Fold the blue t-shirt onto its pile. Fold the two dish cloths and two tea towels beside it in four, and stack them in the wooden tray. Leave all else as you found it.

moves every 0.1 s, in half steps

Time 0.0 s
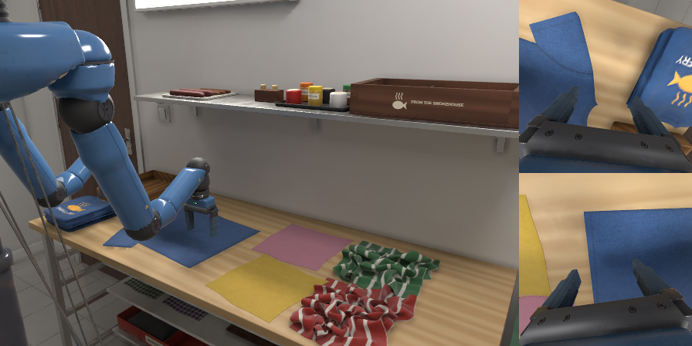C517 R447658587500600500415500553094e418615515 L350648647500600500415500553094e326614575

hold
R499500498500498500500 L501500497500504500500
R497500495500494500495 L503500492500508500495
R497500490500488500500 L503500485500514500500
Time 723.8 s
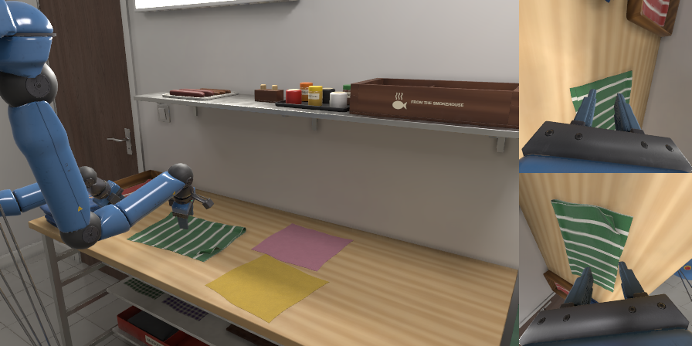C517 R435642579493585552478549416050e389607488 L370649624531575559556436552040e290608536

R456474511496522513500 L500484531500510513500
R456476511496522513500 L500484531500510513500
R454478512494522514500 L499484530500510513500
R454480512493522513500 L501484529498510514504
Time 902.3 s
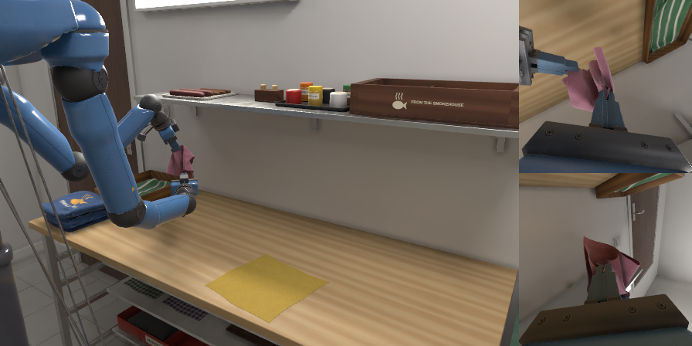C517 R425623640482490598402499482002e410603511 L418597646521581555459456580003e351592574

R506494490501498493500
R509490486502496490500
R511488483504494487500 L500500500500500500512
R517484476503494480500
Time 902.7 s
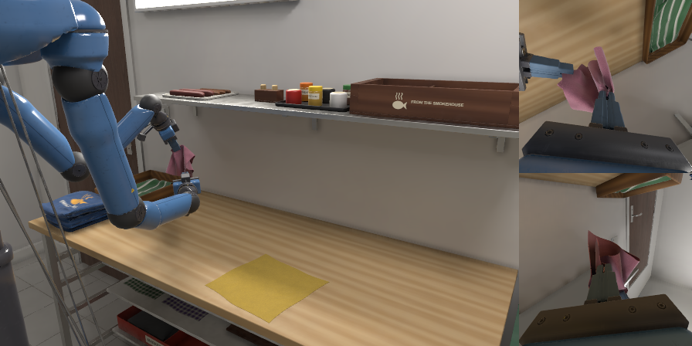C517 R426621637478490597403508479002e411604509 L418597646521581555459456580003e351592574

R518482473502494479500 L500498500500498500527
R518478473502494477500
R518476473501494475500
R516476474501492475500 L498498496
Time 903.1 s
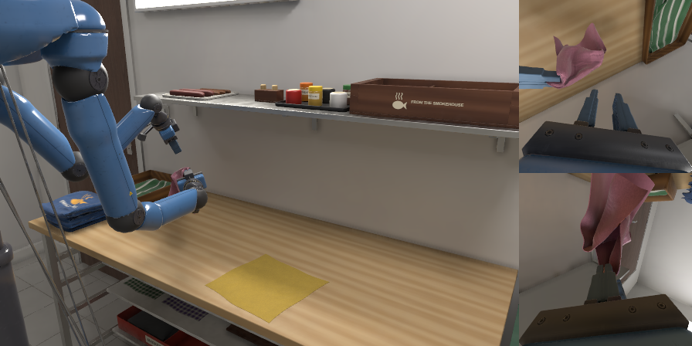C517 R431616631472494596407525475002e411605505 L418597646521581555458456580030e351592574

R517476476501492475500 L498494496
R517474476498494474500 L497490495
R514474475497496472500 L496490493499502498500
R512470476499496471500 L492494493499504498500
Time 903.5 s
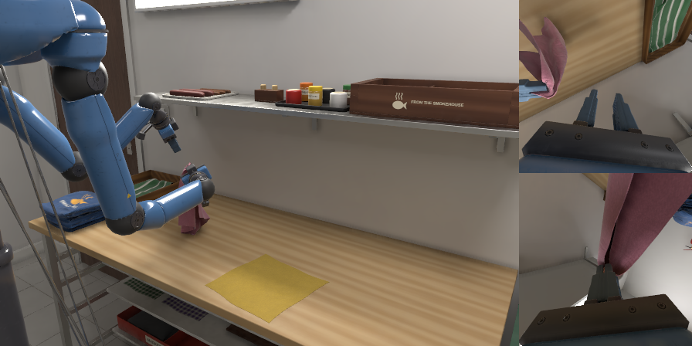C517 R434611626467501594415543470002e411605502 L418595645522581555459457580030e351592574

R512468476497496472500 L487496496498506496500
R511466474497498472500 L481498498499510494500
R511464474496498471500 L476500501498514492500
R510462477495498469500 L470502499497518490500
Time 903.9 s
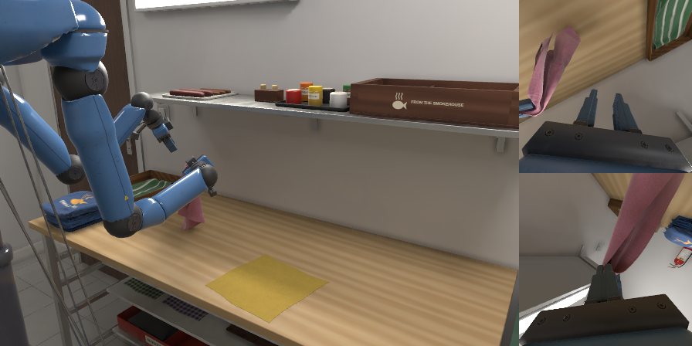C517 R437605621466510594425558467002e411606500 L415595644528580553462459583030e346594573

R510462477495500469500 L465502498499520489500
R510462477494502471500 L466500495499520489500
R510464477493502472500 L468500494499520489500
R510466479493504472500 L471502492500520491500
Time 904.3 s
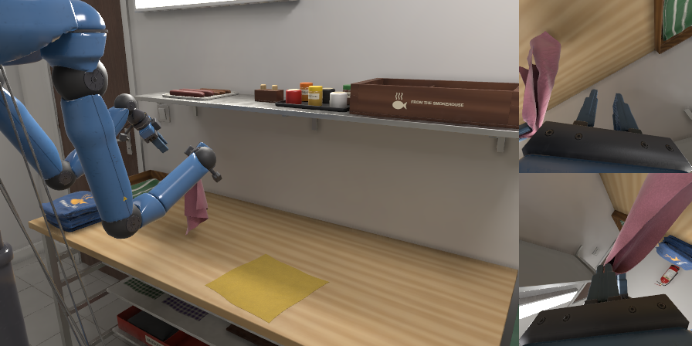C517 R440595615471523593442573464002e411606499 L407595643543578546473463589030e337599572

R508466480493504472500 L475502490500522491500
R509470482491506473500 L478502489499522489500
R510474484490506476500 L481504485499522489500
R508476485489506479500 L485508483497522490500
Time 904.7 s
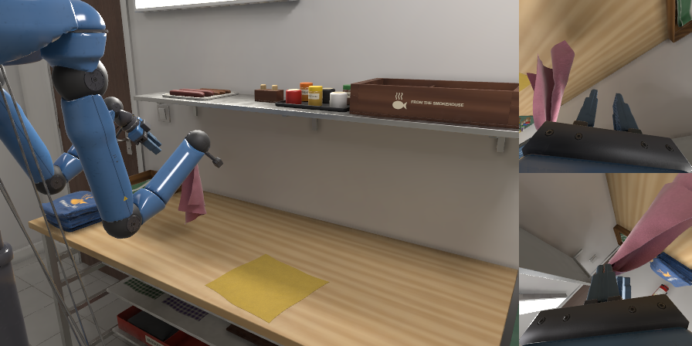C517 R442589611481535592456581461002e411606500 L402596641556574537486465592030e330601570

R507476487489508479500 L486512482497522490500
R507476487489510479500 L486514482497520490500
R507476487490510480500 L486520482495520491500
R507476487490512480500 L486524482495520491500
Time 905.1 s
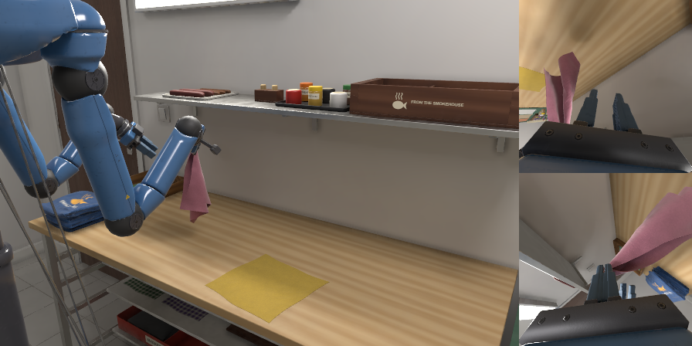C517 R443583608494544589466583456002e411605502 L399599637567570525499468595030e324603567

R507478487491512482500 L486530482493518490500
R507480487490512485500 L486534482490516489500
R507480487491514487500 L486536482489516488500
R506480490491516487500 L486538482488516486500
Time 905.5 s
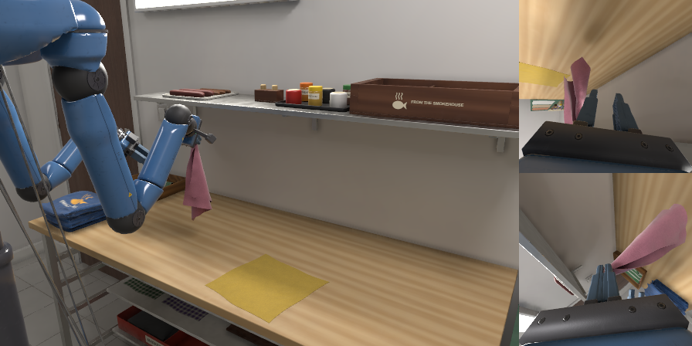C517 R445579605509551586472584453002e412605505 L396606633575565511509474596030e320605563

R506482490489516488500 L485542480488514486500
R504484491490516489500 L487546480486512485500
R505486493491516491500 L488546481484510486500
R506488495492514493500 L490540485486508485500
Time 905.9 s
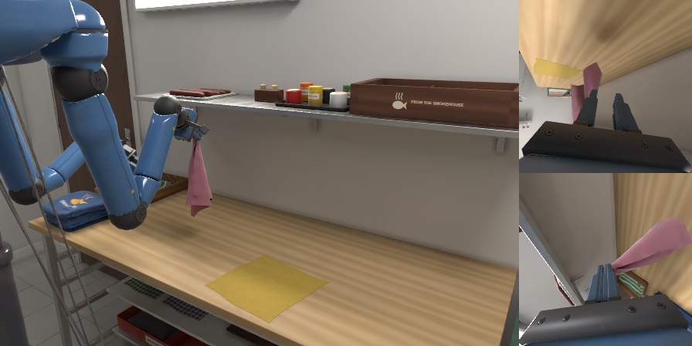C517 R446575603524556580472583451002e411604509 L393616629582557497516483597030e316606559

R504490495494512496500 L491536487486506487500
R501492497496508497500 L492528488491504491500
R501496497496506497500 L495518491495502494500
R501498497
